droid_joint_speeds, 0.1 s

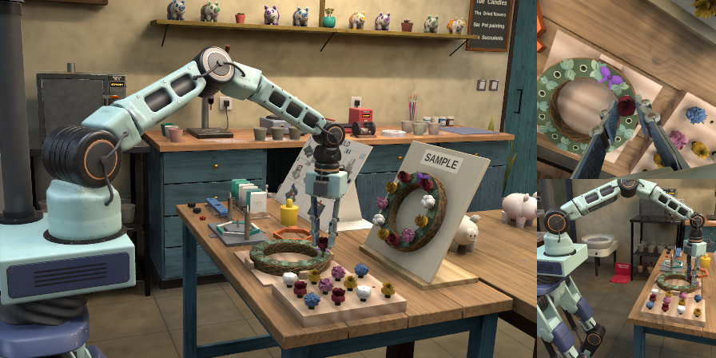R joints -29 61 -31 66 31 60 -42, 646 145 86, 1 0 -100, 63 -78 0, 29. Torso joints 370. Base. Camera -99 -1051 551, 43 88 -21, 90 -43 3

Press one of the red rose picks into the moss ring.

[0.03, 0.08, 0.04, -0.01, 0.02, -0.07, -0.01, 0.81, 0.000, 0.000, 0.000, 0.00]
